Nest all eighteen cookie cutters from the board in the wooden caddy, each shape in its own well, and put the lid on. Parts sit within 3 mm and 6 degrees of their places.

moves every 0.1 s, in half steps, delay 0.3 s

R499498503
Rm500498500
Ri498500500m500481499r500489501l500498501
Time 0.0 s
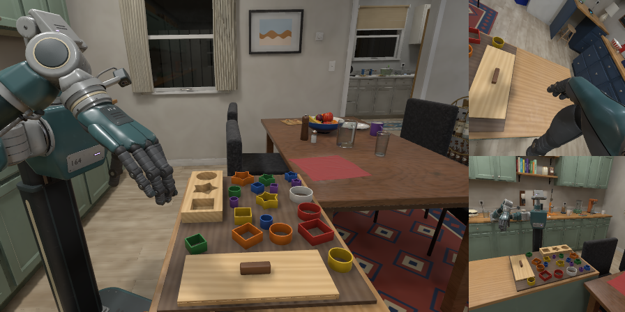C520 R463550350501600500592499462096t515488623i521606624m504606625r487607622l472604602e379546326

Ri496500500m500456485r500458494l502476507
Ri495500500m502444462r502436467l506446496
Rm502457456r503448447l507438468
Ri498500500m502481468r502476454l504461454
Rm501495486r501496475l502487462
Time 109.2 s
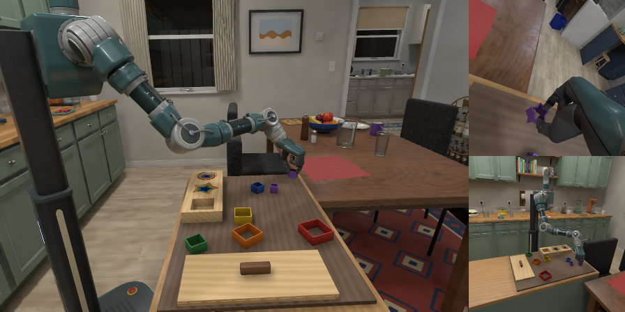C520 R557600484501600499597499477010t515529624i515563625m506544565r491541557l479540552e464554441

R386500473499502503500
R385500476r500502499e433524447
R385500476498502501500e433518447
R385500476
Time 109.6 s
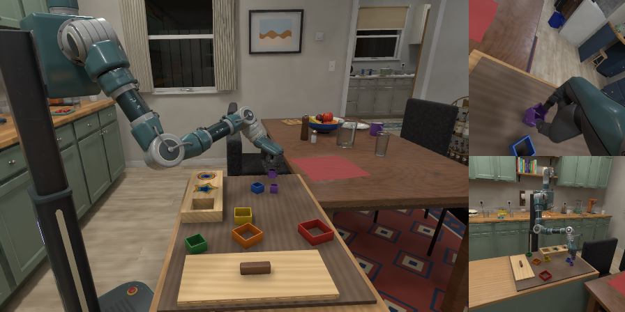C520 R535598479502600499597498476010t515529624i516563625m506545562r490542556l478541551e451562429

R385502476
R385504476498502501500
R385504476
R389506476501502502500e424494452
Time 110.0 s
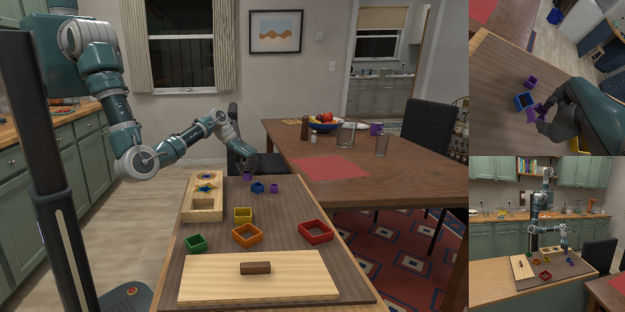C520 R511598474501600499597498475010t515529624i516563625m506545562r490543556l478541551e435567418

R398508478501502502500e431488455
R413506480
R436504487
R458504493
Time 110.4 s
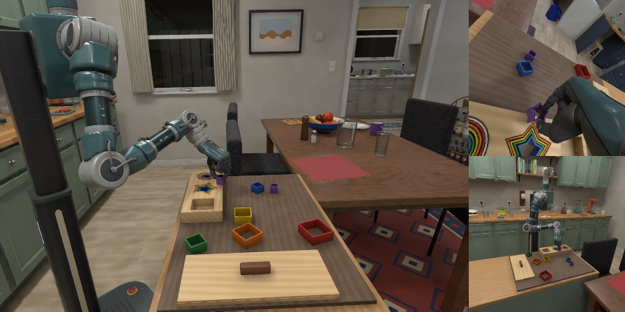C520 R487600469501600499597499474010t515529624i516563625m506545562r490543556l478541551e418567409

R480502498
R493502500498502501500
hold
hold
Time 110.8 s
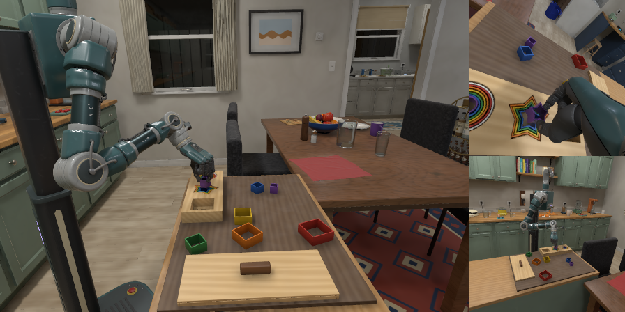C520 R474601466501600499596499474010t515529624i516563625m506545562r490543556l478541551e407565403

hold
hold
R499500503
hold
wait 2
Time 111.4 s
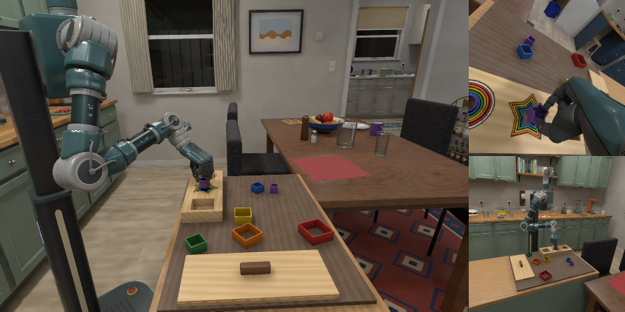C520 R474601466501600499596499473010t515529624i516563625m506545562r490543556l478541551e406565403

R498500501502502499500
R498502501504504500500
R498508501
R498512501
R498516501
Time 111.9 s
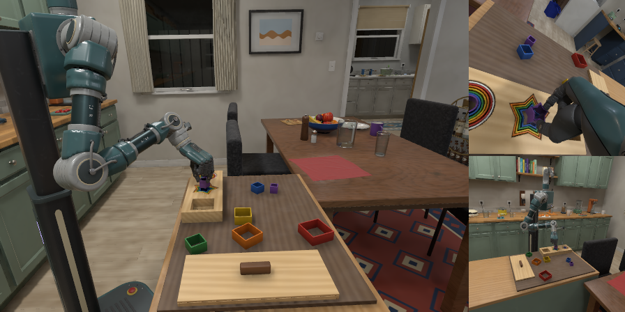C520 R475601467501600499596499472010t515529624i516563625m506545562r490543556l478541551e406565403

R498520501
R500520504
R500518507
R500510507
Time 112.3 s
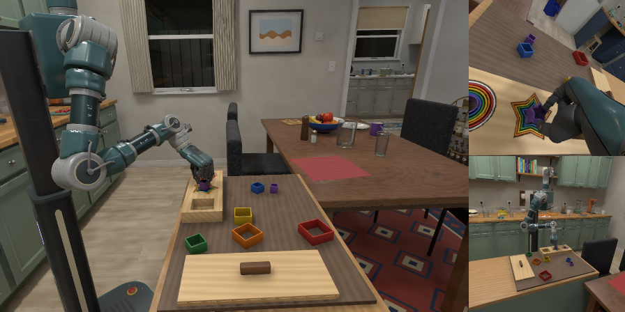C520 R474603467501600501596500471010t515529624i516563625m506545562r490543556l478541551e405565403

hold
R498500501502500499500
hold
hold
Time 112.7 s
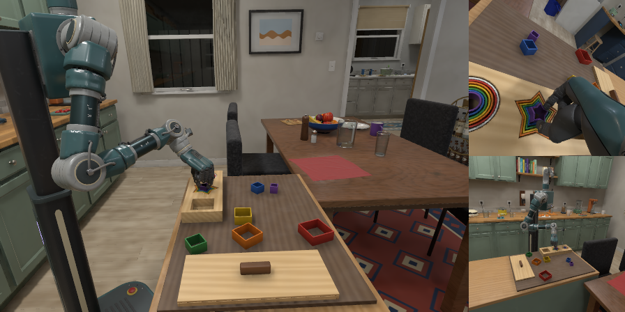C520 R475607468501600500596500471010t515529624i516563625m506545562r490543556l478541551e405565404

R499498498
hold
R499500498
hold
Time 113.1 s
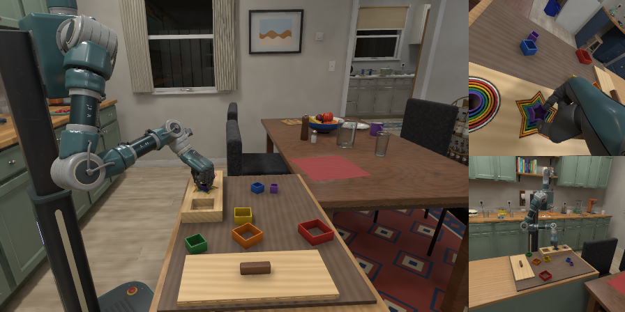C520 R475607468501600501596500471010t515529624i516563625m506545562r490543556l478541551e405565404

R498500501
Rt502508498i501493498
Rt500503499i500497499
Rt500499500i500501500
Rt500499500i500501500
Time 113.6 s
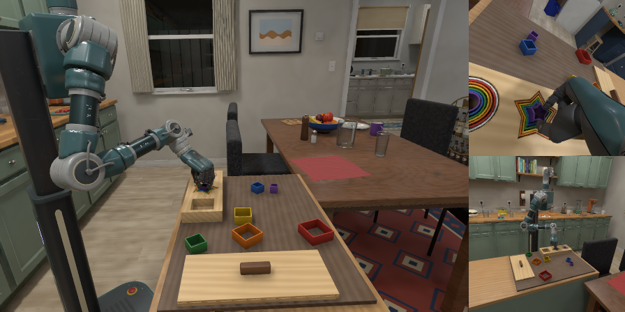C520 R475607467501600501596499471010t515529624i516563625m506545562r490543556l478541551e404565403

R498498501
R498490501t500499500e508500498
R502482499t500496500i500504500e511498496
R517480490499496498500t500489500i500511500m500499505r500498504l500500503e520494486
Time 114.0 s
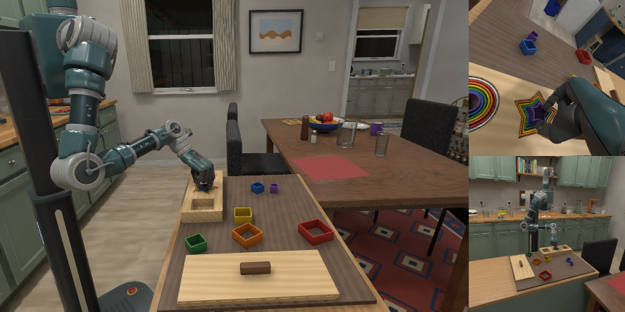C520 R475607467501600501596499471013t515528624i516565626m506545562r490543556l478541551e404565404

R537480476500492500500t500485500i500515500m500499506l500499503
R561484458498486501500t500483500i500517500m500500506r500498507l501498506
R581490444498482501500t500482500i500517500m500500506r500500504
R594494436500478500500t500486500i500514500m500500506r500500503l500500503e561454435
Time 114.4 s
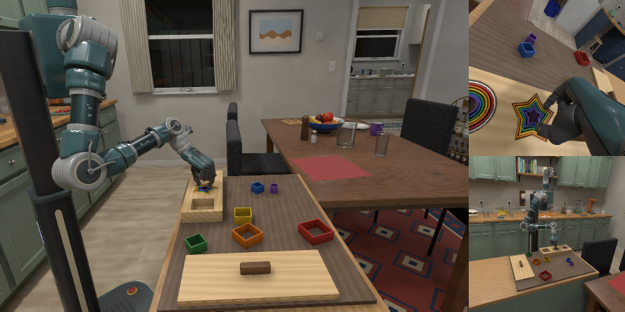C520 R476604466501600501596499472018t515524624i516569626m506545563r490543556l478541552e407564402

R600496430499476498500r500500502l500500502e565446433
R604498428499474498500r500500502l500500502e563442438
R605500430500476500500r500500502e562440448
R605498430499476498500r500500502e565438456
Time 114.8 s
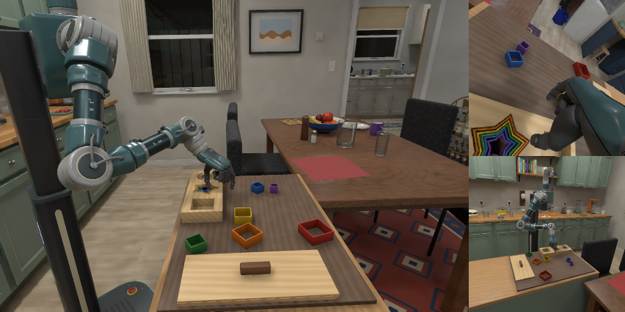C520 R493602455500600500599500485049t515503625i515591626m506544572r490541563l479539557e417558391

R605500430499476498500
R604502428500476500500r500499501
R605504430500476500500
R605508430499476498500
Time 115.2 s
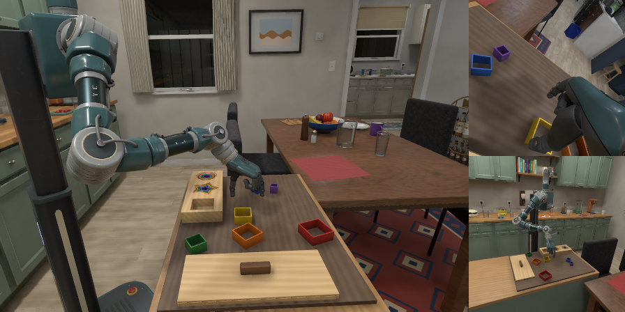C520 R516602439500600500600500503055t515499624i516594626m506544574r490541565l479539559e431545380

R601510432499476498500
R593510437499478498500
R581506444501482497500
R559504458501488497500
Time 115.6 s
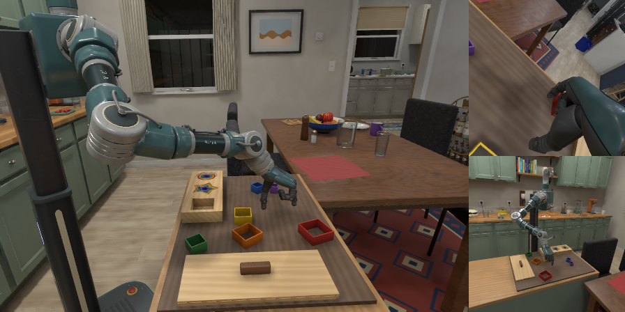C520 R539603424500600499598500522055t515499624i516594626m506544574r490540566l479539559e447532376

R534504475499492498500
R513504490499494498500
hold
R496498500500500500500
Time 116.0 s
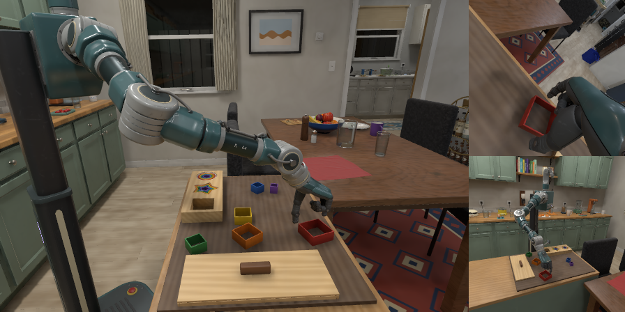C520 R557605411501600499594500535055t515499624i516594626m506544574r490540566l479539559e460525381

hold
hold
hold
hold
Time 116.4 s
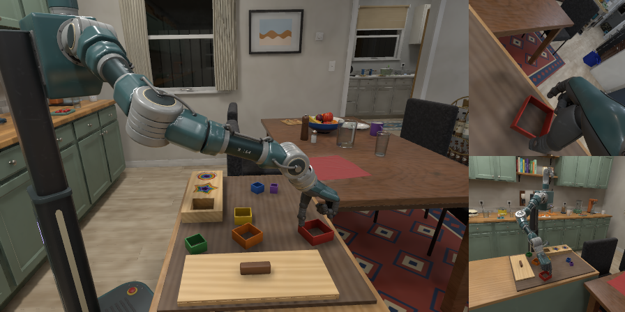C520 R559605410501600499593499537055t515499624i516594626m506544574r490540566l479539559e462527383

R494496501
R491496501
hold
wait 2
R498514501
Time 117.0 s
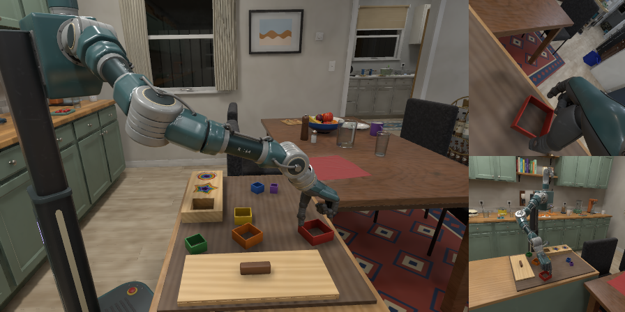C520 R559605410501600499593499537055t515499624i516594626m506544574r490540566l479539559e461527383

R501530502
R501532502
R499524503t500503500i500498500
R497512502t500508500i500493500
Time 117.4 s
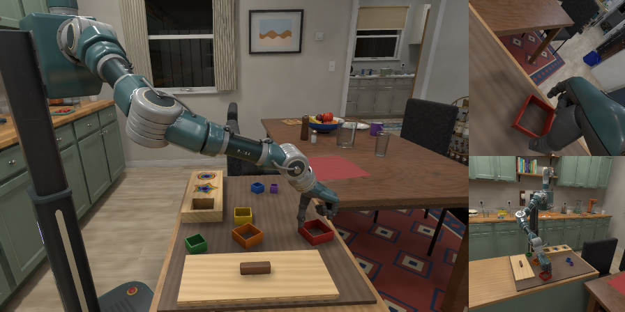C520 R559608409501600499593500537055t515499624i516594626m506544574r490540566l479539559e461528384

R496502500t500512500i500489500
Rt500507500i500494500
Rr500500499
Rt500508500i500493500m500500497r500500497l500500498
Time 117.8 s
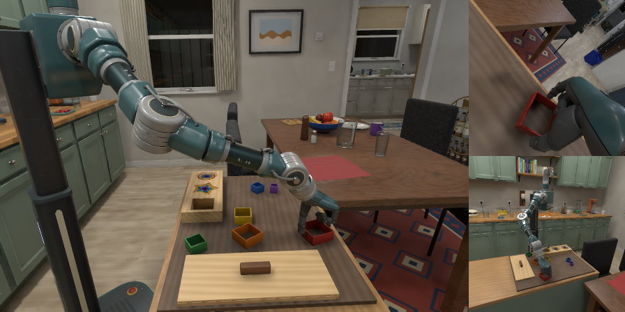C520 R560612410501600499593500537048t515504624i516590626m506544574r490540566l479539559e462532388

Rt500511500i500490500l501500497
Rm500500497r500500497
R496494500t501512500i501487500m500500497r500500497l501501498
R496484500m500500497r500500497l500500498
R496470500m500500497r500500497l500500498
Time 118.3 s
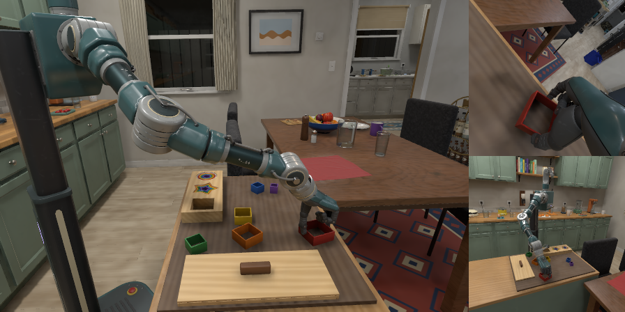C520 R560612410501600499593500537044t515507624i515588625m506544571r490540563l479539557e462532388

R497456499m500500497r500500497l500500498
R493448500500502500500
R478454506i500488500m500500497r500501498l500501498
R459466513500504500500
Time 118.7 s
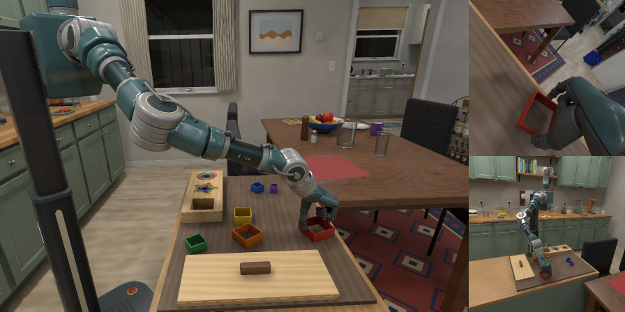C520 R560608410501600499593499537044t515507625i516587626m506544568r490540560l479540555e462530386

R434478521500508500500m500500497r499501498l500501498
R412484532500510500500
R397490539501510502500
R391494540501512502500m500501499r500502499l500501499
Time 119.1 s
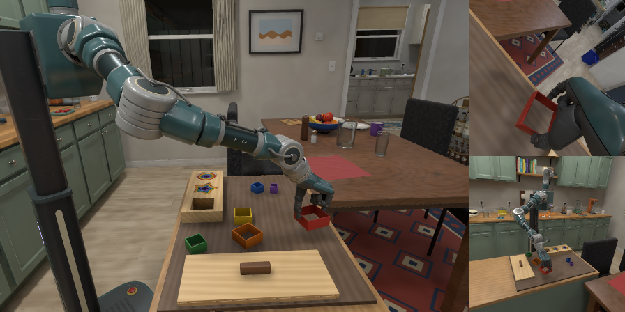C520 R554600411501600499594499534044t515507625i515587626m506544565r491541558l479541553e460522378

R391496540500512500500
R391498540500512500500
R391500540500512500500
R394500541500512500500
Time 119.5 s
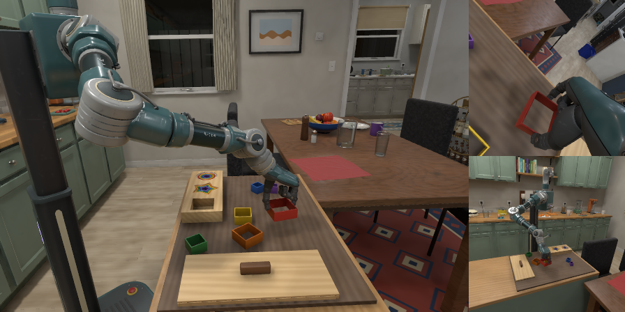C520 R533599420501600499596499526044t515507625i515587626m506545563r490542556l478542551e446522370

R394500541501510502500
R392502542499510503500e424532509
R391506540498512501500e422532514
R395506540500512500500e419530521
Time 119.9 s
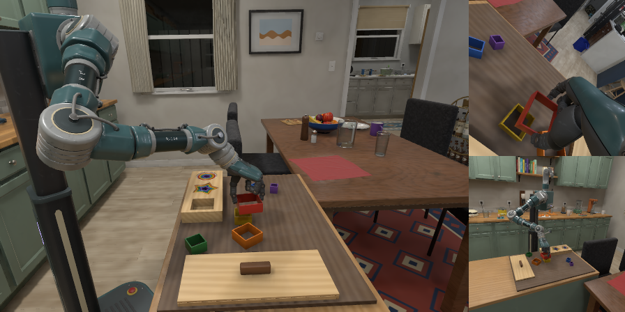C520 R510598428502600499598499517044t515507625i515587626m506545562r490543556l478542551e426533369

R405506536501510502500e423526523
R417506533501508502500e435520523
R440506525500506500500t499512500i501488500e452512517
R461504517500504500500
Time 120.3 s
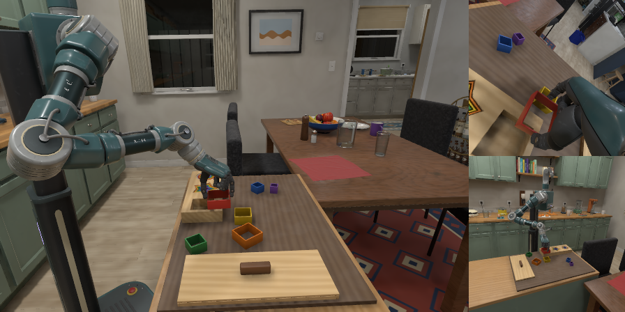C520 R487599436501600499600499509044t515507625i515587626m506545562r490543556l478542551e408541372

R482502509
hold
R499500503
hold
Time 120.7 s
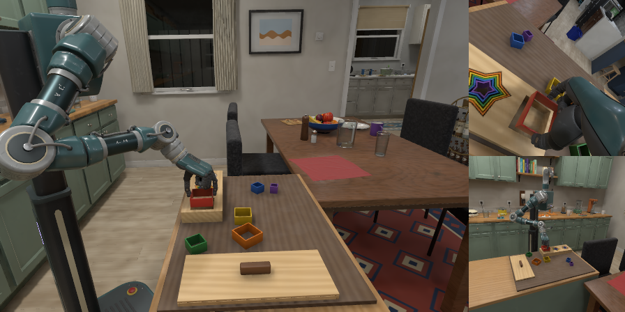C520 R476600441501600499600499505044t514507625i515587626m506545562r490543556l478542551e396544377

hold
Rt502512500
R501502502
R502504503
hold
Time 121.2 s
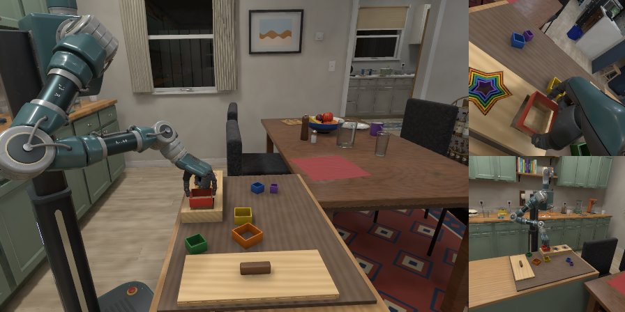C520 R476600441501600499600499505044t514507625i515587626m506545562r490543556l478542551e396544377

hold
hold
R499500503498502501500
R500502504
R501506506
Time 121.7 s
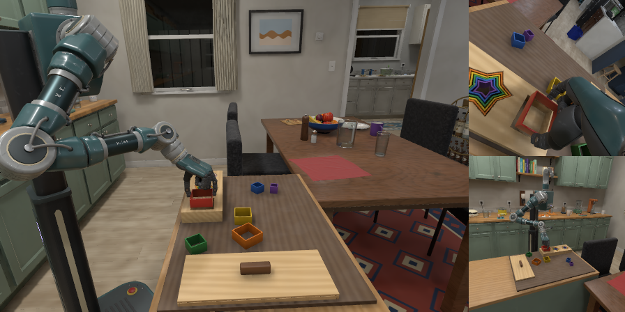C520 R476601441501600499600499505044t515507625i515587626m506545562r490543556l478542551e396544377

R500512504
R498516501
R498520501
R499520503
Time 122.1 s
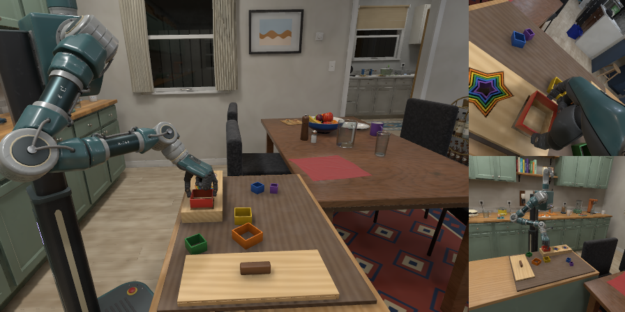C520 R476602442500600499600500504044t515507625i515587626m506545562r490543556l478542551e397545378

R499518503
R499510503
R499504503
hold
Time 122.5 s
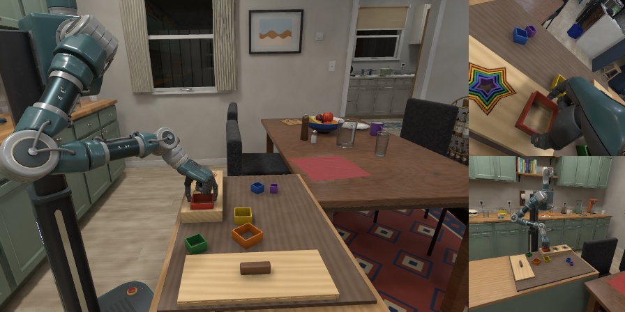C520 R476606442500600499600500504044t515507625i515587626m506545562r490543556l478542551e396546379

hold
Rt500509500i501491500
Rt500503500i500497500
Rt500499500i500501500
R498498501t500499500i500501500
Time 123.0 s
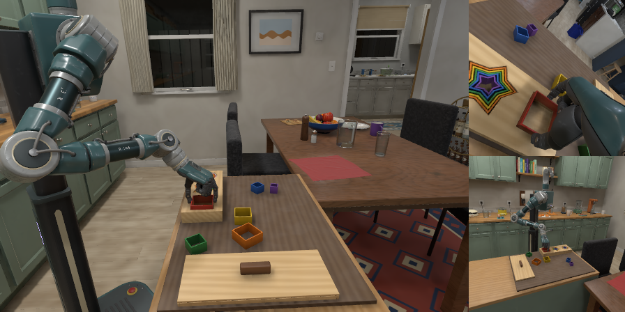C520 R476607442500600499600500504044t515507625i515587626m506545562r490543556l478542551e396547380

R498490501t500498500i500502500
R502484499t501500500i500499500
R513480490500494500500t500501500i500499500
R525480476500486500500t500501500i500499500m500499502r500499501l500499501
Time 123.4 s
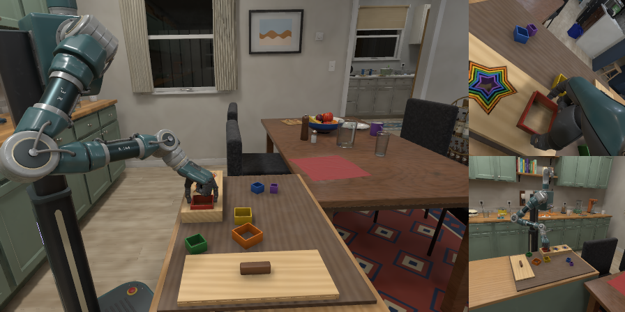C520 R476607442500600499600500504047t515505625i515589626m506545562r490543556l478542551e396547380

R543486455500478500500t500499500i500501500m500499506r500497503l500500503e555436441
R558490442500470500500r500498506l500499504
R567494434500466500500m500500506r500499504l501498506
R570498430500464500500t500499500m500500506r500500503e568414454
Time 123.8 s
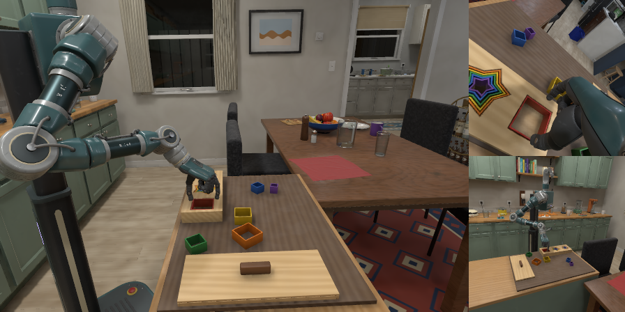C520 R479603439500600499600500509046t515506625i515588626m506545563r490542556l478542551e399543375

R571500429500462500500r500500502l500499502e562424467
R571502429500462500500m500500504r500500502l500500502e573424477
R563508438502468499500r500500502e576432487
R555514448501474497500r500500502e562458498
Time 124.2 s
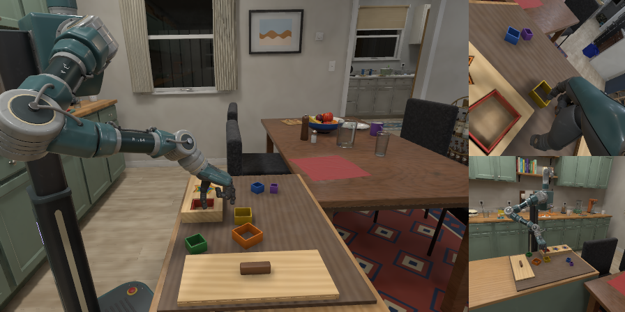C520 R493602425500600499594500533047t515505625i515589626m506544570r490540561l478540557e414524362

R542514461499480498500r500500502e544480504
R527510472499486498500r500500502l501499501e532494506
R513506487500492500500e519498505
R503502498
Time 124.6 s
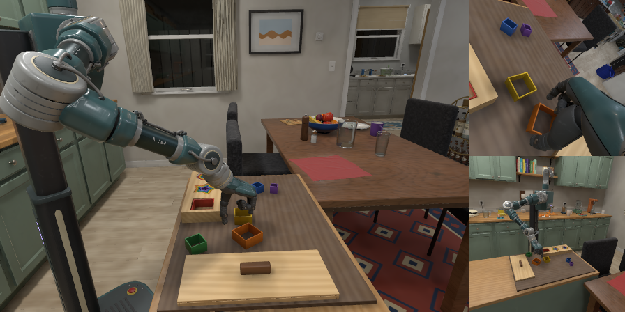C520 R507604411501600499584500555048t515504625i515589626m506544574r490540564l478540559e428511359

hold
hold
hold
hold
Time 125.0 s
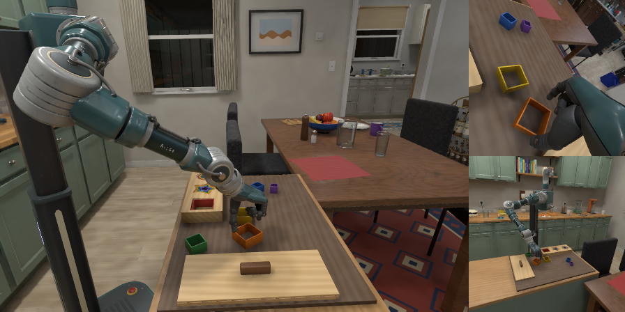C520 R511606407501600499580500561048t515504625i515589626m506544574r490540566l479539560e432510360

hold
hold
R496498505
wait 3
R499516503e499522505
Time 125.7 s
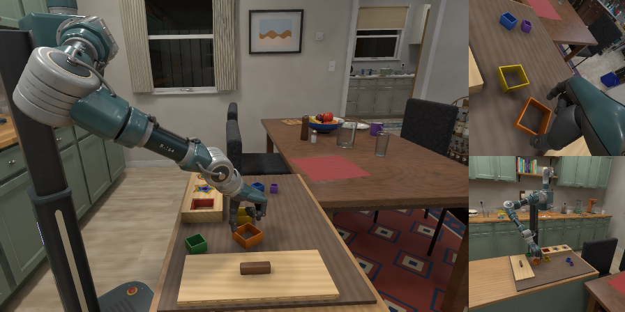C520 R511606407501600499580500561048t515504625i515589626m506544574r490540566l479539560e432510360

R500532504e496542512
R500532504e494544513
R500524504t500501500i500498500e496536512
R498514504500498500500t500507500i500492500e494528509
R499504505t500510500i500489500e492522507
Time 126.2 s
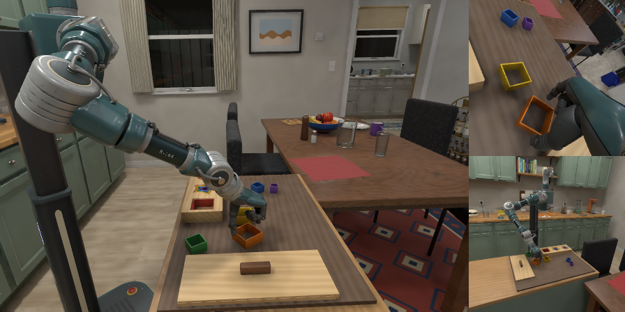C520 R511609407501600499580500560048t515504625i515589626m506544574r490540566l479539560e431515361

Rt500510500i500490500e490518506
Rt500498500i500499500e490518506
Rt500502500i500496500m500500499l500500499
Rt501507499i501491499m500500497r500500497l500500498
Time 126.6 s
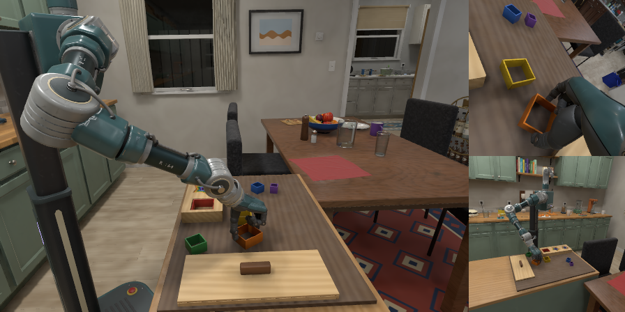C520 R511613407500600499579500561040t515509625i515583626m506544574r490540566l479539560e429520363

Rt501512499i501489499l501500497
R499496503m500500497r500500497
R499486503t500514499i500488499m500500497r500500497l501501497e489508502
R499474503t500513499i501488499m500500497r500500497e479516503
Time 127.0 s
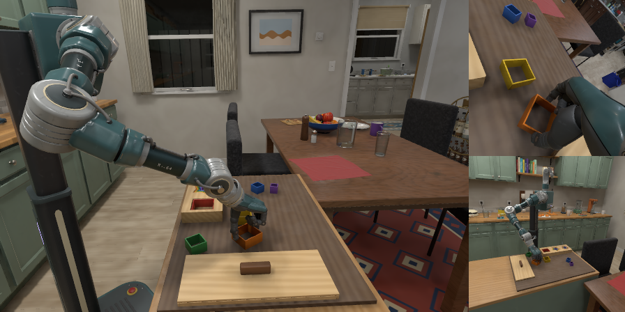C520 R511613407501600499579500561040t515509625i515582626m506544573r490540565l479539559e427523363

R497458502m500500497l500500498e473516502
R496450505500502500500m500500497r500500497l500500498e471514501
R485458514500506500500e464522506
R473468528500512500500m500500497r500501497l500501498e453534512
